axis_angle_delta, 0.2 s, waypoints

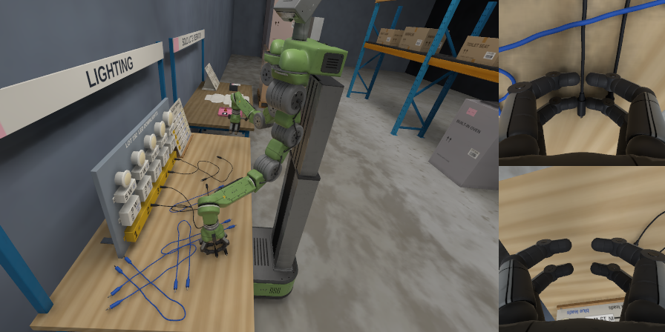R 271 -485 919, 0 0 -100, 18 98 0, 22, tips 18 -19 131, 18 19 131, -18 19 131, -18 -20 131. L 306 409 779, -11 -3 -99, -95 -29 12, 6, tips 18 12 131, 18 -10 130, -18 -12 131, -18 12 131. Base. Camera 249 1067 1636, -6 -84 -54, -100 1 10

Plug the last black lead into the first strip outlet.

right position: 0.0 0.0 0.0; gripper: 2.2; thumb: 0.0 0.0 0.0; index: 0.0 0.0 0.0; middle: 0.0 0.1 0.0; ring: 0.0 0.0 0.0
left position: 0.0 0.0 -0.1; rotation: -0.77 -0.61 0.21 0.2; gripper: 0.0; thumb: 0.0 -0.4 0.0; index: 0.0 0.5 0.1; middle: 0.0 -0.2 0.0; ring: 0.0 0.1 0.0
base: 0.0 0.0 0.0
